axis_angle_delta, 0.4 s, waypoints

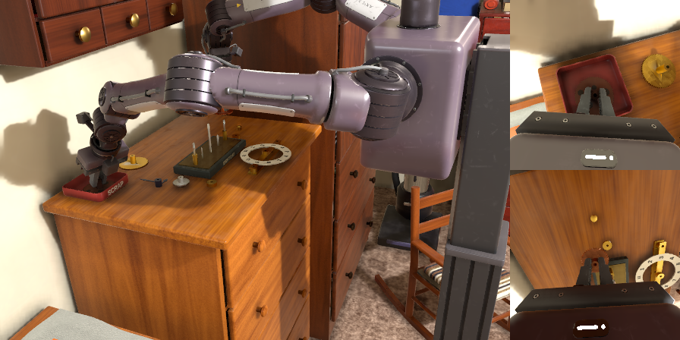R 635 -194 104, 0 0 -100, -100 1 0, 13. L 756 226 29, 52 -16 -84, -30 -95 0, 14. Base. Camera -125 1020 574, 43 -79 -43, -89 -46 -4

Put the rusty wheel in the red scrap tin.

right position: 0.0 0.0 0.0; rotation: 0.71 -0.03 -0.70 0.1; gripper: 0.0
left position: 0.0 0.0 0.2; gripper: 2.8
base: 0.0 0.0 0.0
